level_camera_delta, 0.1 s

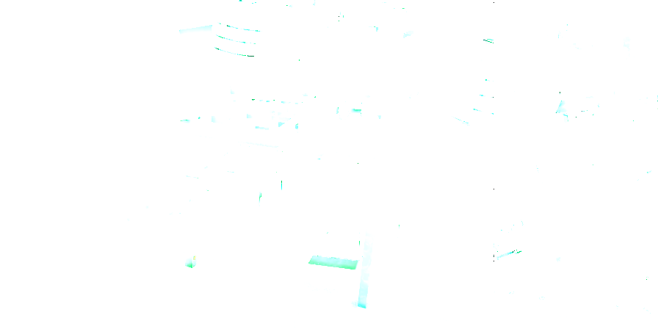R 317 224 1094, 0 100 0, 79 0 62, 128. L 142 326 928, 1 100 0, -42 0 -91, 128. Base. Camera 403, 0 36 93, 100 -1 0

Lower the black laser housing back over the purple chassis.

R500500500 L500503500500500500500 B500500500
